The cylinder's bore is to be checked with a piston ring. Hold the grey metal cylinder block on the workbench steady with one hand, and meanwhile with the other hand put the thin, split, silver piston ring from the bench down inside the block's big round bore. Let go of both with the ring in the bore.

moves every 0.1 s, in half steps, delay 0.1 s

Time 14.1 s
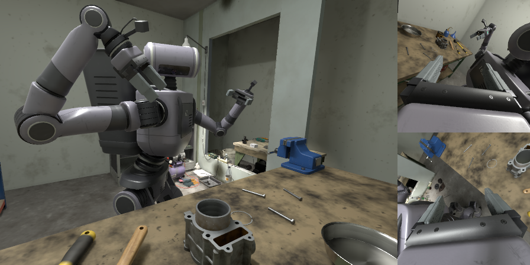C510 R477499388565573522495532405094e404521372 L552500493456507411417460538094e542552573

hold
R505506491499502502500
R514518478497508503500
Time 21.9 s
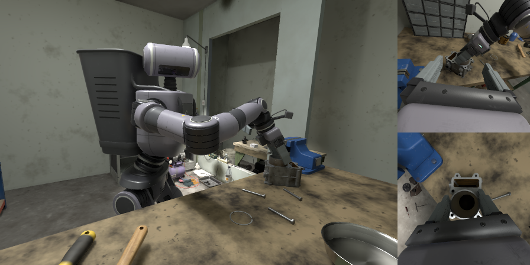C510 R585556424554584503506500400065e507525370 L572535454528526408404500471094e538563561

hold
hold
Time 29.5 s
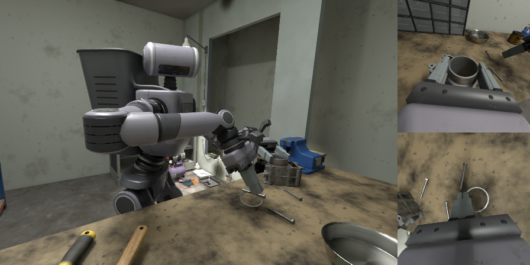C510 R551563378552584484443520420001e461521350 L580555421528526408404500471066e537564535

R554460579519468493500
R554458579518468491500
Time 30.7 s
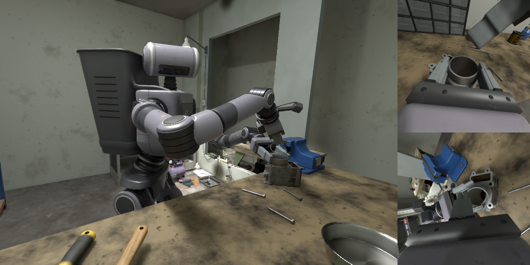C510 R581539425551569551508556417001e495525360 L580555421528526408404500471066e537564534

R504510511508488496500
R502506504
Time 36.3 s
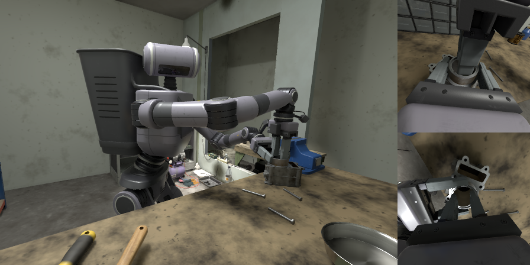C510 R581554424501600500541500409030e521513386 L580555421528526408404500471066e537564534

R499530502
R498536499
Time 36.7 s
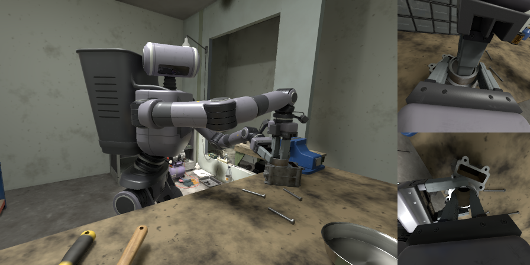C510 R581555424502600500541499409029e521514385 L580555421528526408404500471066e537564534

R498536499
hold
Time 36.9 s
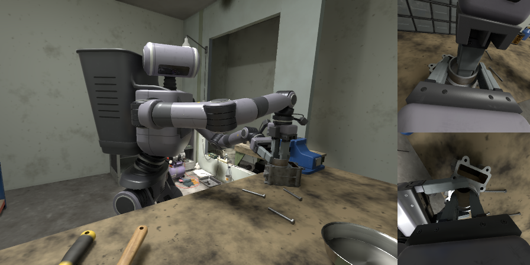C510 R581557424501600500541499409029e521514385 L580555421528526408404500471066e537564534

hold
hold
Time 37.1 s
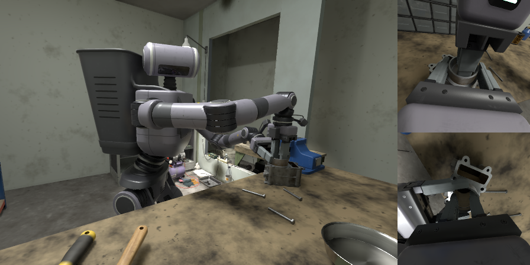C510 R581557424501600500541500409029e521515385 L580555421528526408404500471066e537564534

R498530499
R498534499
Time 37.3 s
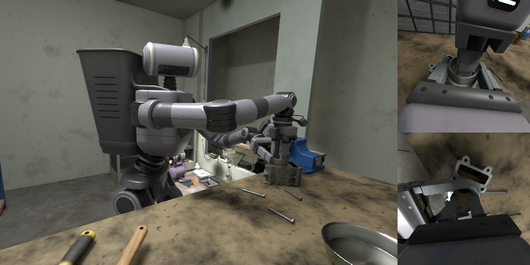C510 R581557424501600500541500409029e521515385 L580555421528526408404500471066e537564534

hold
hold
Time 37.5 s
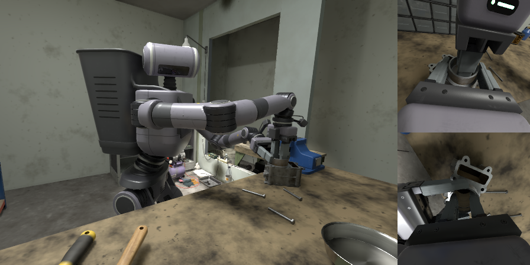C510 R581558424501600500541500409029e520515385 L580555421528526408404500471066e537564534

hold
hold
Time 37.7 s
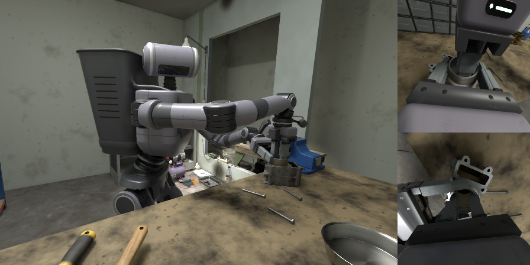C510 R581558424501600500541500409029e520515385 L580555421528526408404500471066e537564534

R498512499500500503490
R498498499500498503490 L501500498500500500528
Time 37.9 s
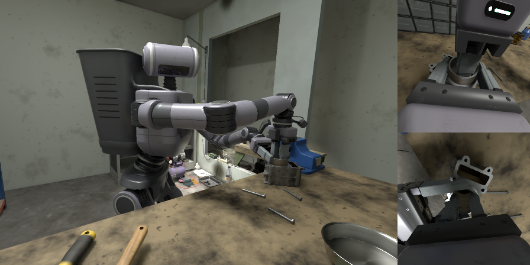C510 R581559424501600500541500409029e520515385 L580555421528526408404500471066e537564534

R500486500499498502490
R500474500
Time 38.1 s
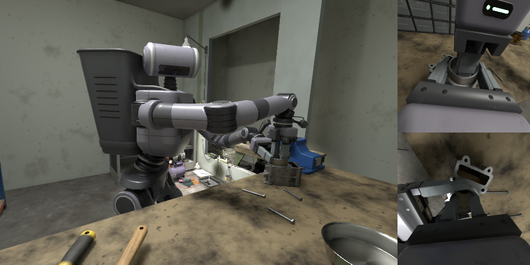C510 R581558424500600500541500409029e521515385 L580555421529526408404500470066e537564534

R500452503500500497500
R498444499501504496540
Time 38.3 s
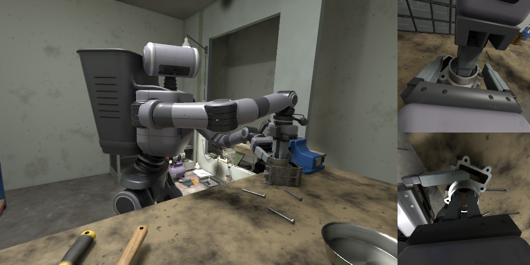C510 R581555424500600500542500409019e521514386 L580555421529526408404500470094e537564534

R500454500504510485540
R497470500508514475540 L499502502
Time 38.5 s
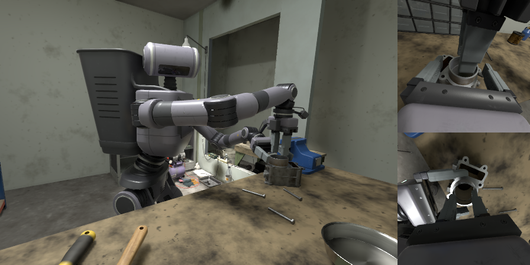C510 R581548424505600501539499408059e520510384 L580555421528526408404500471094e537564534

R497484500510518469535 L495496512503500500500
R497490500510520467500 L491488526506500502500
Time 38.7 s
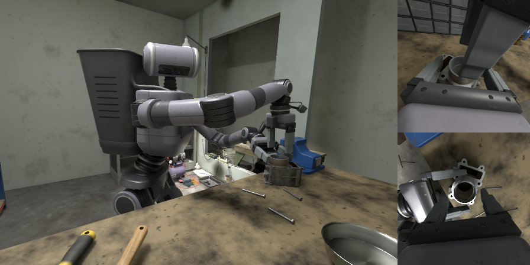C510 R581546424516599504533498406094e516511379 L580554422528526408404500471094e537564535

R497494500509518468500 L486476551510500503500
R497494500509518468500 L479466569513500503500
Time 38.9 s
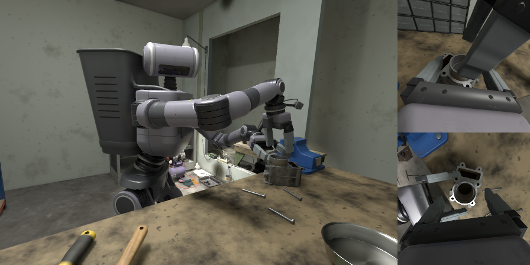C510 R581545424529596505526497403094e512512375 L579552427528530409404500470094e538564539

R497494500509518468500 L474460583515500504500
R497494500509518471500 L471456588518502507500
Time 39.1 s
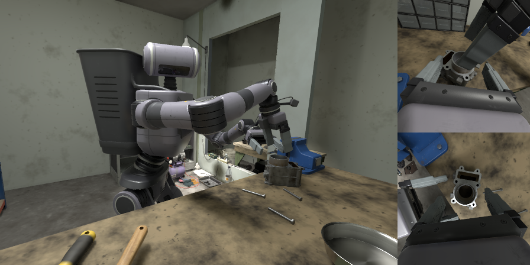C510 R581545424537593506521498402094e511513373 L577549433528533410405500470094e538564541

R498494499507514477500 L471456588518502507500
R498496499504510483500 L475460579516500506500
